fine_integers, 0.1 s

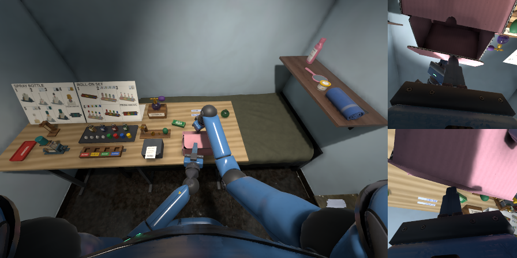R 634 -42 161, 28 20 -94, -58 81 0, 0. L 513 -23 171, 99 -13 -10, 13 99 0, 0. Base. Head -2 52. Camera 105 -2 854, 61 -2 -79, -3 -100 0
63439,-4205,16106,-8548,26720,1519,0,51260,-2286,17140,1099,16724,-962,0,0,0,0,-294,9140

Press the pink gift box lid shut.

63446,-4193,16032,-8550,26736,1526,0,50980,-2276,16612,1102,16740,-965,0,4,-8,-4,-298,9141
